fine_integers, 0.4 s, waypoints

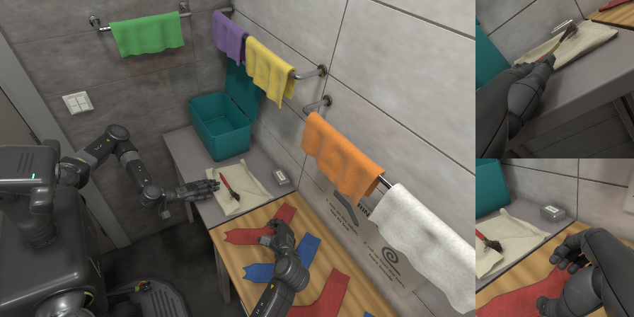R 589 -122 929, -24 64 -73, 89 45 11, 47, tips 15 16 124, 21 78 125, 4 78 125, -13 78 121, -28 80 109. L 461 166 799, 46 -11 -88, -89 -6 -45, 28, tips 55 -104 74, 26 -141 100, 5 -153 101, -18 -144 98, -39 -121 88. Base. Camera 310 -476 1755, 30 61 -73, 90 -44 0
58866,-12223,92864,-12610,-21526,-6177,4665,1503,1607,12444,2086,7756,12527,397,7789,12545,-1258,7797,12118,-2753,8008,10884,46056,16646,79924,-20379,19640,-6087,2834,5531,-10369,7439,2624,-14088,10031,451,-15318,10147,-1765,-14447,9764,-3948,-12091,8786,0,0,0

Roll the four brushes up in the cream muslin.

58839,-12186,92875,-12631,-21543,-6129,4623,1516,1626,12445,2083,7771,12527,401,7741,12540,-1256,7814,12120,-2747,8026,10882,46077,16598,79706,-20274,19680,-5991,2754,5542,-10369,7460,2711,-14309,9728,450,-15320,10143,-1762,-14458,9751,-4004,-12302,8498,13,-28,2
